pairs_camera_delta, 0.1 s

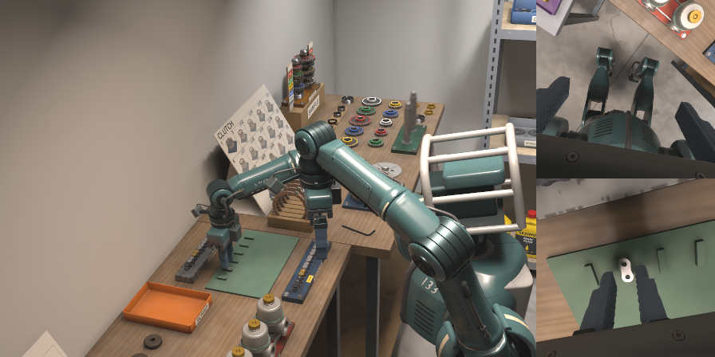R -112 222 1896, 6 88 48, 35 -47 81, 21. L 98 113 1381, 6 87 48, -4 -48 88, 110. Base. Camera 1140, -6 -87 -48

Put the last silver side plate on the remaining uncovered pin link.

R: position x=+1 y=+9 z=+5 rotation rx=+0.0 ry=-0.5 rz=-0.3 | L: position x=+0 y=+0 z=+0 | base forward=+0 left=+0 turn_left=+0.0
